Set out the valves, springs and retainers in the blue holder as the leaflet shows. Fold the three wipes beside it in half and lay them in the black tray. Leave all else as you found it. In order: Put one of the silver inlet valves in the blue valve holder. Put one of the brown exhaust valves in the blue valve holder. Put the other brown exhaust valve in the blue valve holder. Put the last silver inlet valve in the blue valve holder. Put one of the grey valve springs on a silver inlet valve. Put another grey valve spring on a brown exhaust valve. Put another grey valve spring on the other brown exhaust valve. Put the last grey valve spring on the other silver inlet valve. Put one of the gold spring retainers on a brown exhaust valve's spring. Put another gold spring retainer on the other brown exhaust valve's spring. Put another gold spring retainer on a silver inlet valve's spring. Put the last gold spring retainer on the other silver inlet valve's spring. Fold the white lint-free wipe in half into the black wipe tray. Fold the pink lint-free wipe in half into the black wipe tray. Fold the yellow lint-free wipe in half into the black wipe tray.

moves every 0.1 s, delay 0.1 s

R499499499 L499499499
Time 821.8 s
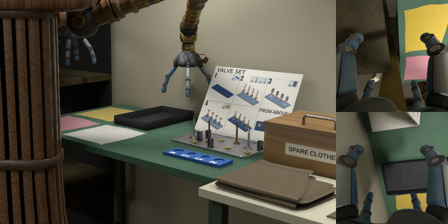C512 R518601864500600500400500505195t500390679i609500679m500609679r391500679e516481772 L375575930500600500600500495196t500610679i610500679m500390679r390500679e395517829

R497497499500501500500t500506500i494500500m500494500r506500500
R494494500500502500500t500512500i489500500m500489500r511500500
R488489500500505500500t500511500i489500500m500489500r511500500
R481484501500508500500t500508500i489500500m500489500r511500500e500501498
R475478503500510500500t500506500i489500500m500489500r511500500e502506496
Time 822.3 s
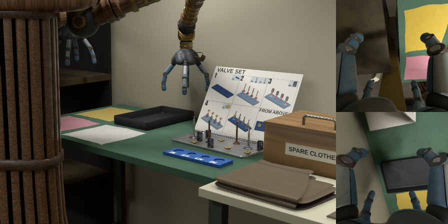C512 R513597865500600500401500513173t500403679i596500679m500596679r404500679e515480771 L375575931500600500600500495196t500610679i610500679m500390679r390500679e395517829

R470473504500513500500t500505500i489500500m500489500r511500500e503508496
R466470504500514500500t500506500i489500500m500489500r511500500e504510497
R465470504500515500500t500507500i489500500m500489500r511500500e504510500
R466469504500515500500t500508500i489500500m500489500r511500500e504511503
R465469504500515501500t500508500i489500500m500489500r511500500e505514506
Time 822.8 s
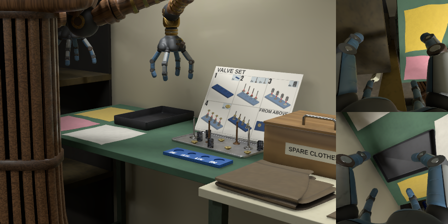C512 R496581868501600501408501539146t500414679i579500679m500579679r421500679e516482769 L375575930500600500600500495196t500610679i610500679m500390679r390500679e395517829

R465469504499515501500t500508500i491500500m500491500r509500500e506514510
R465470504499515501500t500509500i496500500m500496500r504500500e506514514
R465470505500514501500t500509500i497500500m500497500r503500500e504509516
R466470504500514501500t500498500i499500500m500499500r501500500e502506519
R469473503499513501500t500504500i487500499m500487499r513500499e501502519
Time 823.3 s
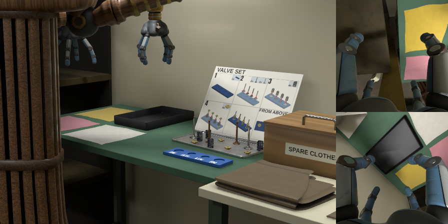C512 R479566871501600501421500562126t500426679i571500679m500571679r429500679e518486773 L376575931500600500600500495196t500610679i610500679m500390679r390500679e395517829

R473477503499511501500t500502500i499500500m500499500r501500500e503508519
R480483502500508500500e504511515
R487490501500505500500t500502500i502500500m500502500r498500500e502506511
R493494500t500503500i502500500m500502500r498500500e500501506
hold
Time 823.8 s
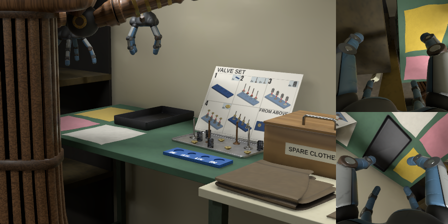C512 R468556872501600500433500574121t500428679i568500679m500568679r432500679e518487781 L376575931500600500600500495196t500610679i610500679m500390679r390500679e395517829

hold
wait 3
R498499499
R497498498
hold
hold
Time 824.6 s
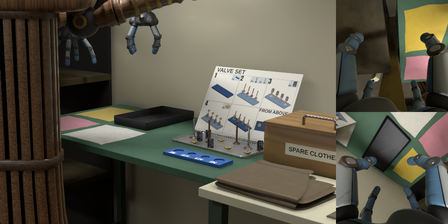C512 R468556872500600500433500574119t500430679i569500679m500569679r431500679e518487782 L375575931500600500600500495196t500610679i610500679m500390679r390500679e395517829

hold
B498498497
B492494490
B484488481
B477482472
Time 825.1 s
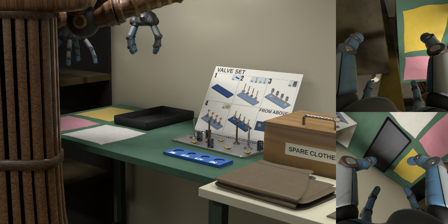C512 R471556868501600499434501575119t500430679i569500679m500569679r431500679e521487772 L380575928500600499600500493196t500610679i610500679m500390679r390500679e399517823

B469477464
B462473456
B457469449
B453466443
B450464439
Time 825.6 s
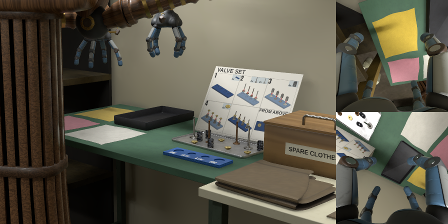C512 R500556824500600500448500585119t500430679i569500679m500569679r431500679e534487718 L421575899500600500597500477196t500610679i610500679m500390679r390500679e423517790

B447463437
B446462436
B446462435
B447463436
B450465440
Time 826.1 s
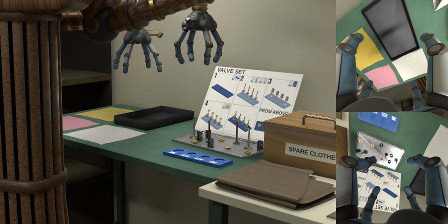C512 R528556753500600500470500595119t500430679i569500679m500569679r431500679e535487643 L469575845499600500588500453196t500610679i610500679m500390679r390500679e445517740

B454467445
B459470450
B465474457
B471479465
B478484474
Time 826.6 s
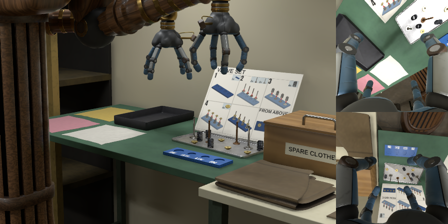C512 R537556694500600500489500599119t500430679i569500679m500569679r431500679e524487589 L497575796499600500578501437196t500610679i610500679m500390679r390500679e453517701

B486489483
B494495492
hold
hold
hold
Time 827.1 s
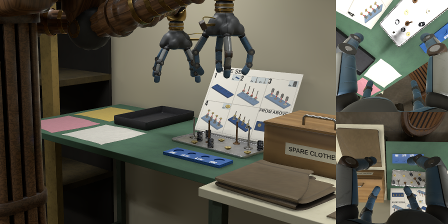C512 R538556682500600500493500600119t500430679i569500679m500569679r431500679e521487580 L502575785500600500575500434196t500610679i610500679m500390679r390500679e454517694

hold
hold
hold
hold
hold
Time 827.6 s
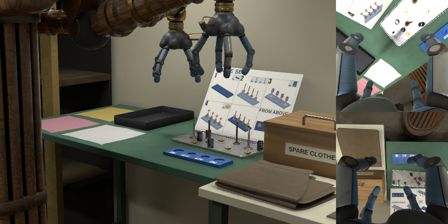C512 R538556681500600500494500600119t500430679i569500679m500569679r431500679e521487579 L502575784500600500575500434196t500610679i610500679m500390679r390500679e454517693

R497501505t500504500i495500500m500495500r505500500 L495499502
R496503509t500510500i490500500m500490500r510500500 L490499503
R495507517t500512500i488500500m500488500r512500500 L482499506
R493511526t500513500i488500500m500488500r512500500 L474499510
R491514535t500513500i487500500m500487500r513500500e521502533 L466499514e502500502
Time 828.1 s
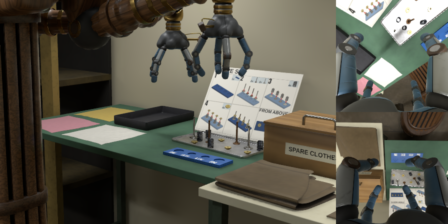C512 R536559687500600500493500600099t500441679i559500679m500559679r441500679e526488586 L497575787500600500575500434196t500610679i610500679m500390679r390500679e453518693

R490517541t500513500i487500500m500487500r513500500e523503539 L459500517e501499504
R489517543t500513500i487500500m500487500r513500500e523506541 L455500518e503501506
R489517543t500514500i487500500m500487500r513500500e522510542 L454499519e503502509
R489518542t500514499i487500499m500487499r513500499e520510543 L453499519e503501511
R489518542t500514499i487500499m500487499r513500499e517510544 L453500519e504501514
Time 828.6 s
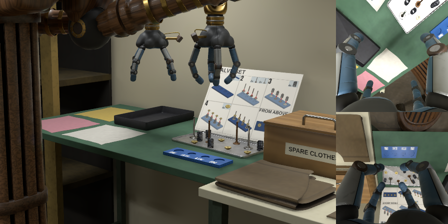C512 R532568708500600499493501600063t500460680i542500679m500542679r458500679e536489605 L476575796501600500575499434196t500610679i610500679m500390679r390500679e454518695

R490517542t500512500i487500500m500487500r513500500e515511544 L453500519500500501500e504501516
R490518542t500505500i490500500m500490500r510500500e513512545 L454499519e503501519
R490518543t500504500i495500500m500495500r505500500e511513545 L455499519e504500521
R489518543t500503499i497500498m500497498r503500498e508514545 L457500517e505500521
R490518542501501499500t500506498i494500497m500494497r506500497e506515545 L463500514
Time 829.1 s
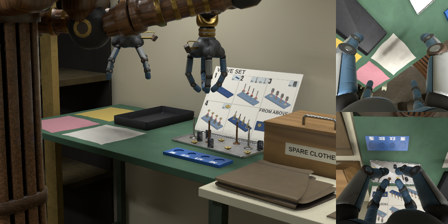C512 R528579732500600499493501600031t500475679i526500679m500526679r474500679e544494631 L451575807501600500575499433196t500610679i610500679m500390679r390500679e456517704

R490518541t500501499i498500499m500498499r502500499e504515544 L471499511
R491519539t500502498i495500498m500495498r505500498e502515541 L480499507
R492519536501500500500t500504498i493500497m500493497r507500497e500515538 L488500504
R494518532i493500497m500493497r507500497 L494499501500500500500
R495517530i494500498m500494498r506500498
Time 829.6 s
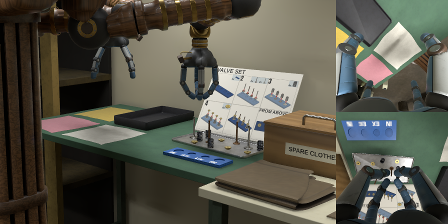C512 R523591757500600499494501600017t500481676i518500675m500518675r482500675e546503659 L438575812500600500575500434196t500610679i610500679m500390679r390500679e457516711

R495518528t500494503i507500504m500507504r493500504
R495518528 L499500500
R495519527
R495520526e494515528
R497520525e493513527
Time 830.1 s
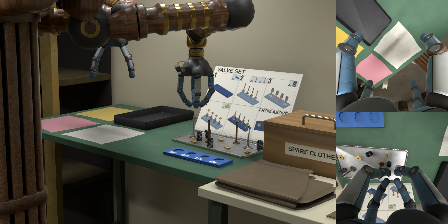C512 R521601771499600499494501600026t500477679i523500678m500523678r477500678e544511672 L438575812500600500575500434196t500610679i610500679m500390679r390500679e457516711

R497518523
R497513516
R498507509
R498502504
hold
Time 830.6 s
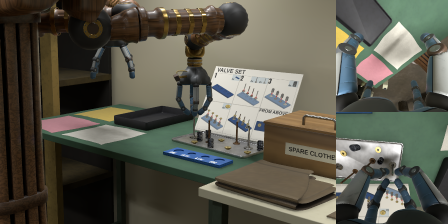C512 R521610782500600499494501600028t500476679i523500679m500523679r477500679e541516683 L438575813500600500575500434196t500610679i610500679m500390679r390500679e457516711

R499499500
hold
hold
hold
L497499500
R499499499
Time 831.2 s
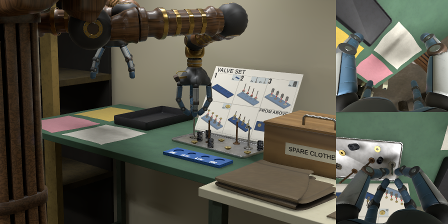C512 R521610782500600500494500600028t500476679i523500679m500523679r477500679e541517683 L437575812500600500575500434196t500610679i610500679m500390679r390500679e457516711

hold
hold
hold
R499503500
R499507500
R498511500
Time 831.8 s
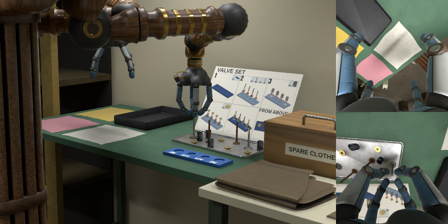C512 R521611782500600500494500600028t500476679i523500679m500523679r477500679e542517683 L437575812500600500575500434196t500610679i610500679m500390679r390500679e457516711

R498514500
R499512499
R499508499e499505503
R498504500e499502502
hold
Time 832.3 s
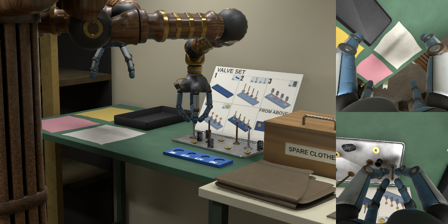C512 R521617782500600499494501600028t500476679i523500679m500523679r477500679e541521684 L437575813500600500575500434196t500610679i610500679m500390679r390500679e457516711

hold
hold
Rt500503500i498500500m500498500r502500500
Rt500505500i496500500m500496500r504500500
Rt500505500i495500500m500495500r505500500
Rt500505500i495500500m500495500r505500500
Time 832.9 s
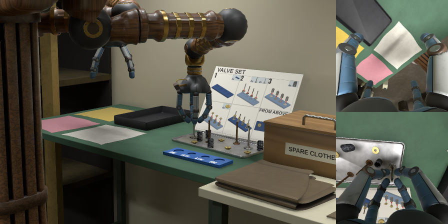C512 R521618782500600500494500600020t500481679i520500679m500521679r480500679e541521684 L437575813500600500575500434196t500610679i610500679m500390679r390500679e457516711

Rt500505500i495500500m500495500r505500500
Rt500505500i495500500m500495500r505500500
Rt500505500i495500500m500495500r505500500
Rt500505500i495500500m500495500r505500500
Rt500505500i494500500m500494500r506500500
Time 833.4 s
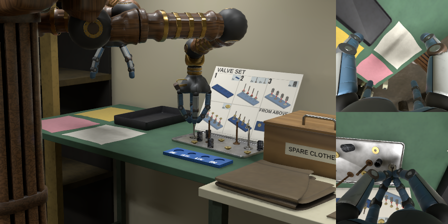C512 R521618782500600500494500600007t500487679i514500679m500514679r486500679e541521684 L437575813500600500575500434196t500610679i610500679m500390679r390500679e457516711

Rt500506500i494500500m500494500r506500500
Rt500501499i493500499m500499499r502500499
Rt500504497i494500496m500493496r506500496
R499500499t500508495i490500493m500487492r512500492
Rt500509495i490500492m500486492r514500492
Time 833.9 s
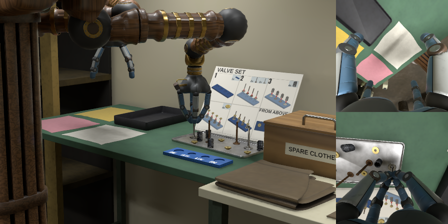C512 R521618782500600500494500600003t500490679i510500680m500512680r488500680e541521684 L437575813500600500575500434196t500610679i610500679m500390679r390500679e457516711

Ri490500494r512500493
hold
hold
R498494500t500507496
R498490500
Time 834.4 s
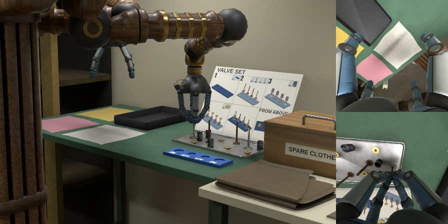C512 R521617782500600500494500600002t500490679i511500679m500512680r489500679e541520683 L437575813500600500575500434196t500610679i610500679m500390679r390500679e457516711

R499487500
R499484500
R498483498
R497484496e500490499
R496485494
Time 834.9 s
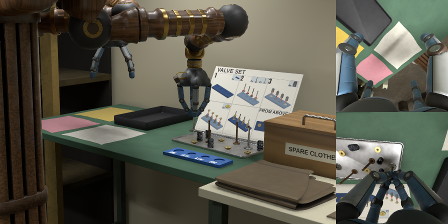C512 R521609781500600500494500600002t500490679i511500679m500512679r489500679e542516682 L437575813500600500575500434196t500610679i610500679m500390679r390500679e457516711

R494487491
R494490490
R495493491
Rm499487493r512501494
R498499499
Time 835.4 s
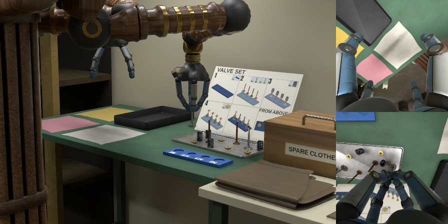C512 R519605777500600500494500600002t500490679i511500679m500512679r489500679e543513678 L437575812500600500575500434196t500610679i610500679m500390679r390500679e457516711

hold
hold
R497499495
R495499489 L498499499
R494499481
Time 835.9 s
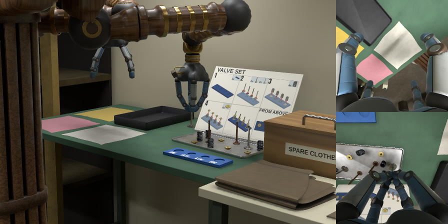C512 R518605775500600500494500600002t500490679i511500679m500512680r489500680e543513676 L437575813500600500575500434196t500610679i610500679m500390679r390500679e457516711

R492499474e505495481
R490499468
R490498464t500508495m499486492r513502492
R489498463
R489499463t500509495i488500494m498484491r514502492e504497473
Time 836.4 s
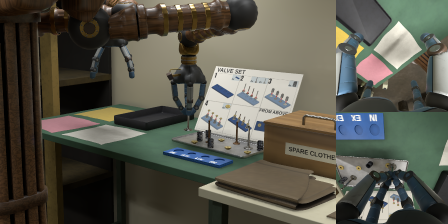C512 R513605757500600500494500600002t500490679i511500679m500512680r489500679e547510662 L437575812500600500575500434196t500610679i610500679m500390679r390500679e457516711

R489499463t500510495i487500493m498483490r515501491e503496473
R489499463t500510494i486500492m498482489r516501490e502497473
R489499464m499482489e502498471
R489499464e501497471
R490500467e500497474
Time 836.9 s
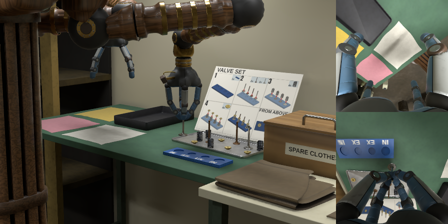C512 R507605737500600500494500600001t500491679i510500679m500512679r489500679e547507645 L437575812500600500575500434196t500610679i610500679m500390679r390500679e457516711

R491501472e500499478
R493505479e500503485
R495509486
R497513492
R497514496
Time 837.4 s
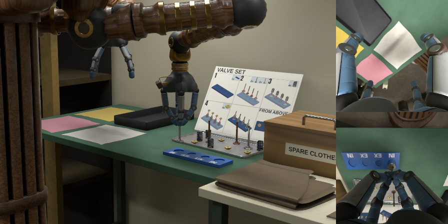C512 R505609726500600500494500600001t500491679i510500679m500512679r489500679e547509637 L437575812500600500575500434196t500610679i610500679m500390679r390500679e457516711

R498512498
R498509500
R498504500
hold
hold
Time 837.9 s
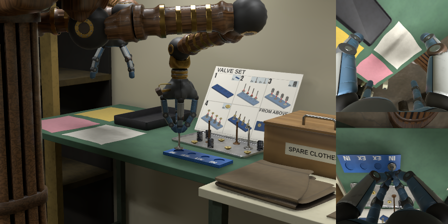C512 R504614726500600500494500600001t500491679i510500679m500512679r489500679e548512637 L437575812500600500575500434196t500610679i610500679m500390679r390500679e457516711

R499499500
hold
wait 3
R498501500
R498503500
R498503500
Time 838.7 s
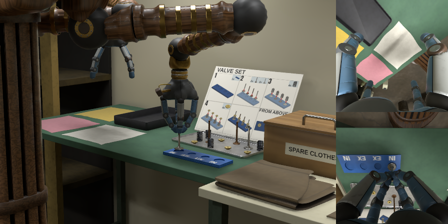C512 R504615726500600500494500600001t500491679i510500679m500512679r489500679e548513637 L437575812500600500575500434196t500610679i610500679m500390679r390500679e457516711

R498503500
R498503500
R499503500
R499502500
R499502499
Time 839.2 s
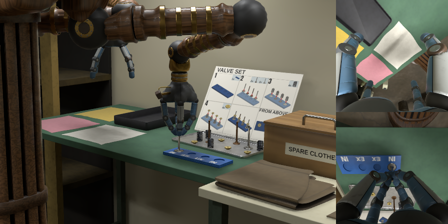C512 R504617726500600500494500600001t500491679i510500679m500512679r489500679e548514638 L437575812500600500575500434196t500610679i610500679m500390679r390500679e457516711

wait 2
Rt500508496i489501494m498484491r514502492
Rt500506497i492501495m498486492r512502493
Rt500505497i493501496m499489494r509502495
Rt500502499i497500499m500496498r503501498
Rt500500499i500499500m500501500r499500500
Rt500499500i501500500m500501500r499500500
Rt500498500i502500500m500502500r499500500
Rt500498500i502500500m500502500r498500500
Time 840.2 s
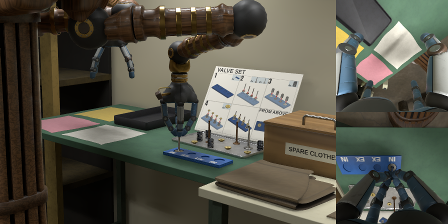C512 R504617726500600500494500600005t500489679i512500680m500513680r487500680e548515637 L437575812500600500575500434196t500610679i610500679m500390679r390500679e457516711

Rt500494499i506500499m500505499r495500499
R498499500t500490499i511500499m500510499r490500499
Rt500491500i509500500m500508500
hold
Rm500502500
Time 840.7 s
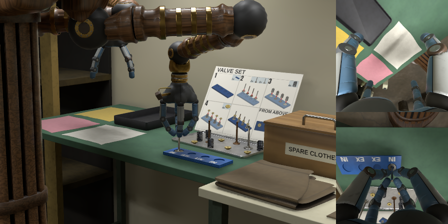C512 R504617726500600500494500600024t500478679i522500679m500522679r479500678e548515637 L437575812500600500575500434196t500610679i610500679m500390679r390500679e457516711

Ri501500500
hold
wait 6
R499494500e500496499
R499489500e499491501
R498482500
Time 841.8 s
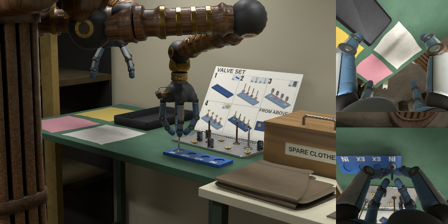C512 R504615726500600500494500600026t500477679i523500679m500523679r477500679e548512637 L437575812500600500575500434196t500610679i610500679m500390679r390500679e457516711

R499476501
R503477506
R508482513
R516490522e500496514
R523497530e501501519
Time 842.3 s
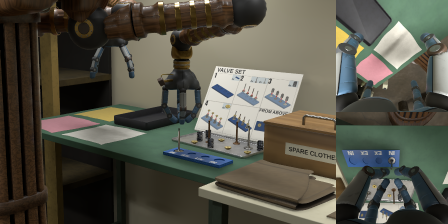C512 R507605730500600500494500600026t500477679i523500679m500523679r477500679e547507638 L437575812500600500575500434196t500610679i610500679m500390679r390500679e457516711

R525499534e501506523
R525499535e501507523
R525499535e500507525
R526499534e499506526
R525499534e499507524
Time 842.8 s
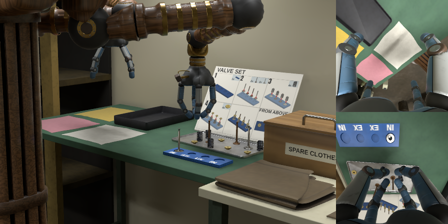C512 R524605750499600499494501600026t500477679i523500679m500523679r477500679e547509653 L437575812500600500575500434196t500610679i610500679m500390679r390500679e457516711

R524499532e498508525
R519502526e498507520
R514505519e498508517
R507511511e499510511
R501516504e500513505
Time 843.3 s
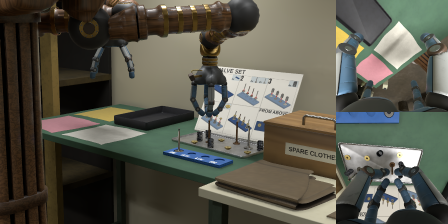C512 R534607763499600499494501600026t500477679i523500679m500523679r477500679e547512662 L437575812500600500575500434196t500610679i610500679m500390679r390500679e457516711

R500519500e500513504
R499518500
R498514500
R498511500
hold
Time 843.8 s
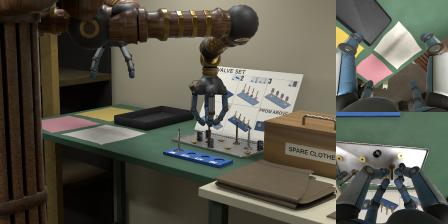C512 R534617764500600499494501600026t500477679i523500679m500523679r477500679e547518664 L437575812500600500575500434196t500610679i610500679m500390679r390500679e457516711

R498501499
hold
R499499500
hold
hold
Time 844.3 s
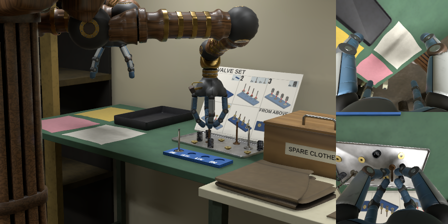C512 R535618764500600500494500600026t500477679i523500679m500523679r477500679e547519664 L437575812500600500575500434196t500610679i610500679m500390679r390500679e457516711

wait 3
Rt500502500i497500500m500498500r502500500
Rt500505500i495500500m500495500r504500500
Rt500505500i495500500r504500500
Rt500505500i494500500m500495500r505500500
Rt500505500i494500500m500495500r505500500
Rt500505500i494500500m500495500r505500500
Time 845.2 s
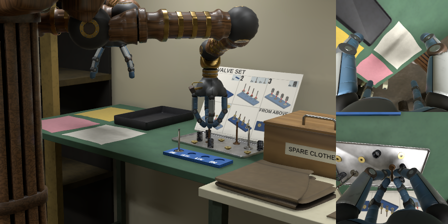C512 R535618764500600500494500600015t500483679i517500679m500518679r482500679e547519664 L437575812500600500575500434196t500610679i610500679m500390679r390500679e457516711

Rt500505500i494500499m500495500r505500500
Rt500505500i494500499m500494500r505500500
Rt500505500i494500500m500494500r505500500
Ri494500499m500498499r506500499
Rt500503498i496500497m500496497r503500498
